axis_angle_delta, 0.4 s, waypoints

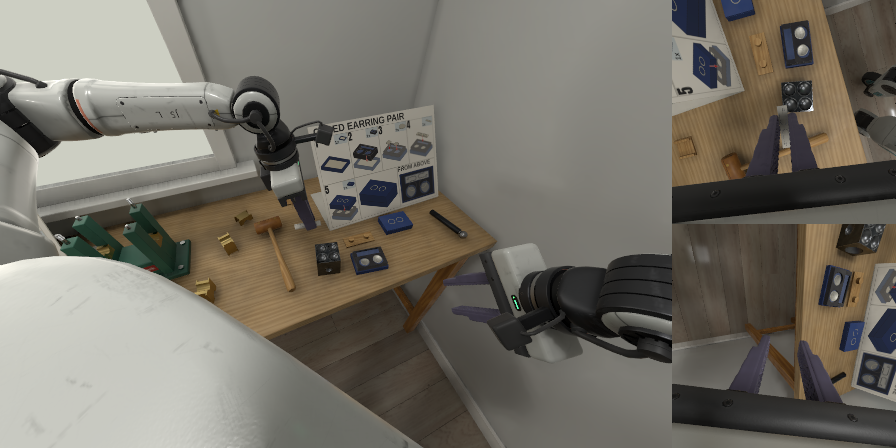R 413 -64 130, 34 31 -89, 66 60 46, 40. L 418 269 156, 15 -14 -98, -74 -68 -1, 13. Base. Head 30 47. Camera 139 39 527, 59 34 -73, 50 -87 0

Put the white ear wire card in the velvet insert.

right position: 0.0 0.0 0.0; rotation: -0.63 -0.21 -0.75 0.9
left position: 2.4 -7.9 -4.9; rotation: -0.69 0.68 -0.24 0.6; gripper: 1.0
base: 0.0 0.0 0.0
head: -0.1 0.0
